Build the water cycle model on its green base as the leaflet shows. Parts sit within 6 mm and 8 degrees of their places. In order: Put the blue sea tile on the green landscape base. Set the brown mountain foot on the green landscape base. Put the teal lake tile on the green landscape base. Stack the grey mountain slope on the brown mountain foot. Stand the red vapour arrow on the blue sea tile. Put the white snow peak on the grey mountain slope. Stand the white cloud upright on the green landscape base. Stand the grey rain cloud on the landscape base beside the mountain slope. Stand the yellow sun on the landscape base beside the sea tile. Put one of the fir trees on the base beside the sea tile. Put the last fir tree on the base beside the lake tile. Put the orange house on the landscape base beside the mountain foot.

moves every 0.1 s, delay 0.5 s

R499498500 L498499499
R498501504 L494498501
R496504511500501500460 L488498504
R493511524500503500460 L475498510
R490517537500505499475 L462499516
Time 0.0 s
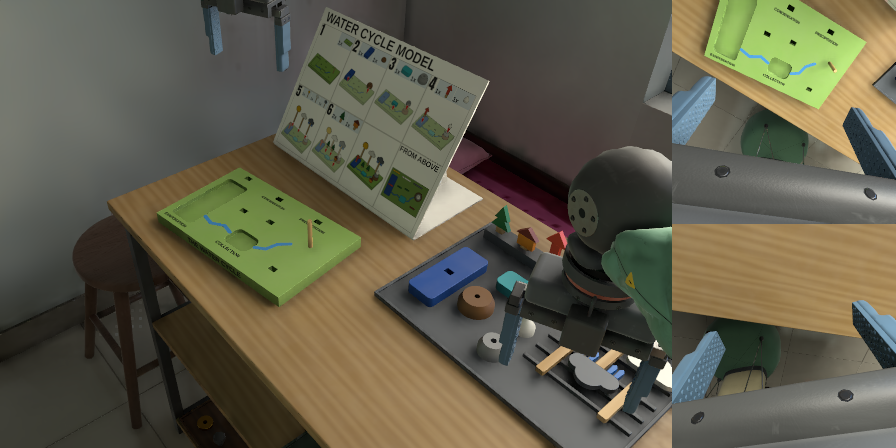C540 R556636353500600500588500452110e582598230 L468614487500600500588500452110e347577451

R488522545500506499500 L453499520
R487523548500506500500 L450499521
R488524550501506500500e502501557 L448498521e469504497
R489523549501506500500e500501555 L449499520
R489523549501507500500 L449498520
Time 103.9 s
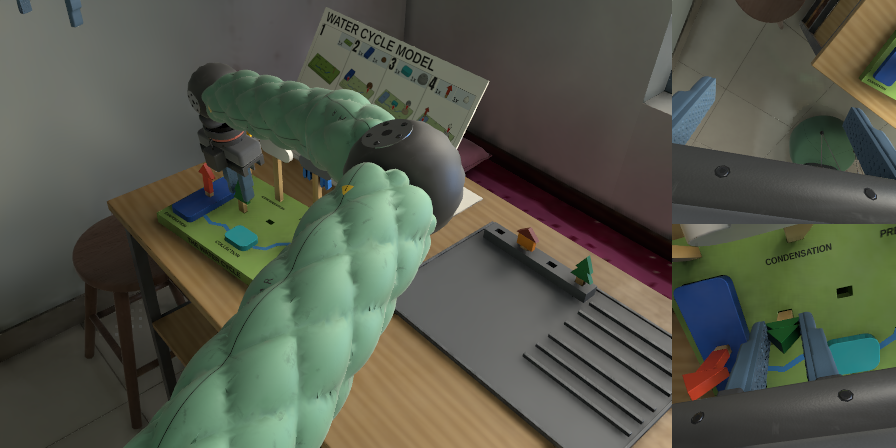C540 R459681492509599511573501432026e516594378 L379614528500600500588500452110e291584441

R501501499
R500499499
hold
hold
hold
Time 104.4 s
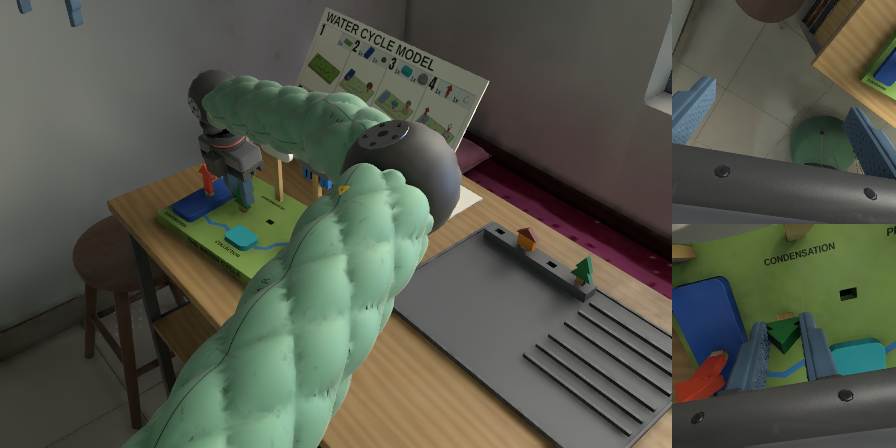C540 R459684492509599511573501432026e515594378 L380614528500600500588500452110e291584441

hold
hold
hold
hold
hold
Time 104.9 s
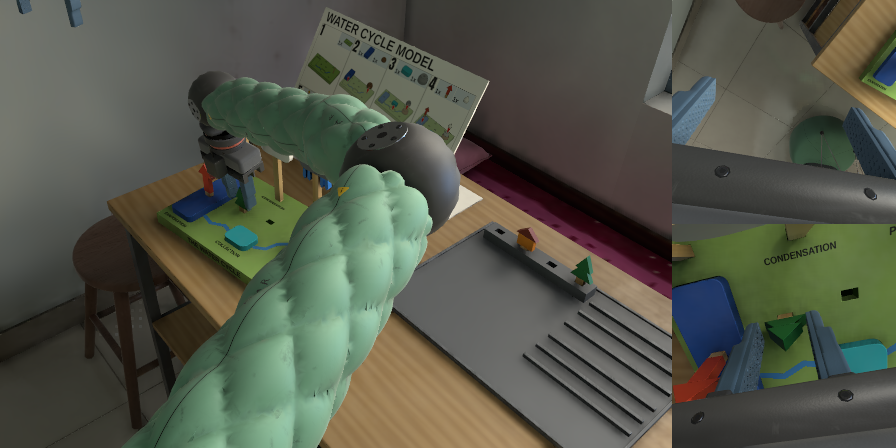C540 R459684492509599511573501432037e515595379 L379614528500600500588500452110e291584441

hold
hold
hold
hold
hold
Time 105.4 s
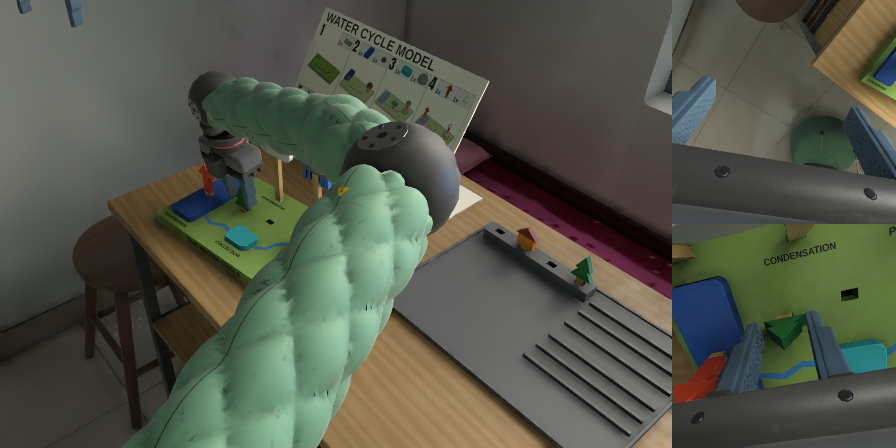C540 R459684492509599511573501432037e515595379 L379614528500600500588500452110e291584441

hold
hold
hold
R501490498
R502480498500500500503
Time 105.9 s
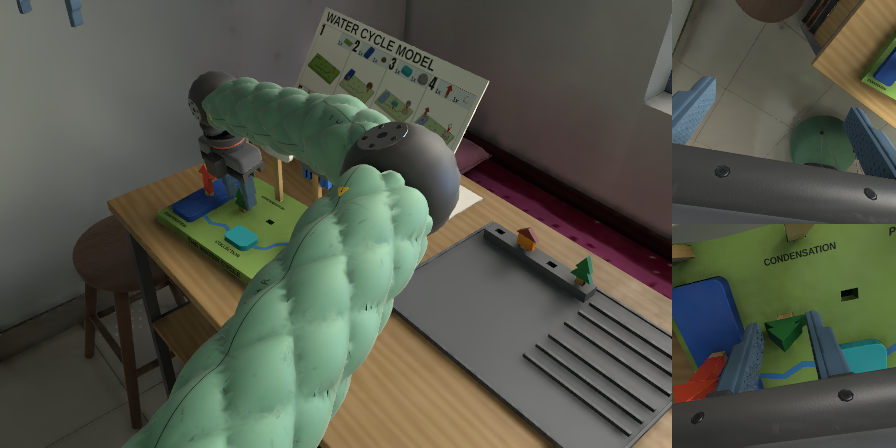C540 R459684492509599511573501432037e515595379 L379614528500600500588500452110e291584441

R505464497
R509453495
R518447493500501500500
R527448491
R536455488500501500500
R542464485500501500500e520487484
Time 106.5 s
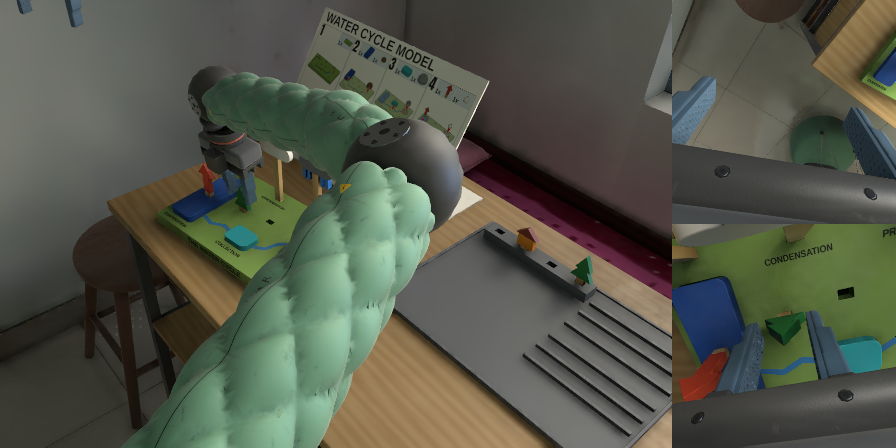C540 R459681492509599511573501432037e516593378 L379615529500600500588500452110e291584441

R549472483500502500500e524490481
R551479482500502500500e525496481
R553486482e526501480
R554491481500501500500e525504481
R556495481500502500500e525506480
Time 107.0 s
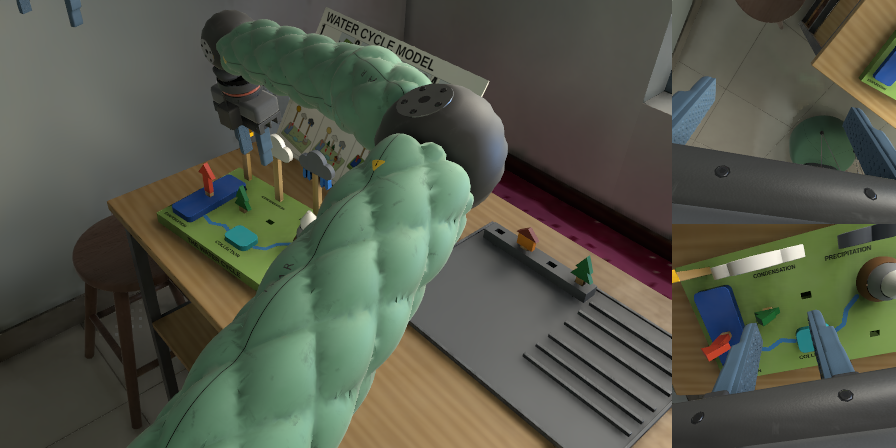C540 R470657488509599511573501431040e524580371 L380614528500600500588500452110e291584441

R555498480499502500500e523508481
R554501481499502500500e521510482
R556503481e521511481
R556506481500502500500
R554507481
